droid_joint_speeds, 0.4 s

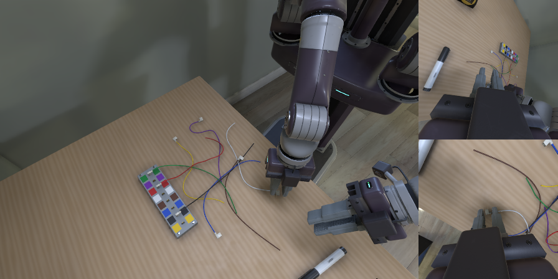R joints -31 46 8 71 1 44 -4, 531 97 844, 16 10 -98, 57 -82 1, 19. L joints 17 20 28 82 69 46 -61, 591 194 949, 54 -54 -65, -10 -80 58, 16. Torso joints 591. Camera 811 126 1423, -40 -37 -84, -67 74 -1

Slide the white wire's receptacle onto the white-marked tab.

[-0.01, 0.03, 0.00, -0.03, 0.02, 0.00, -0.02, 0.80, 0.04, 0.00, 0.00, 0.00, -0.01, 0.03, 0.00, 0.83, 0.000]
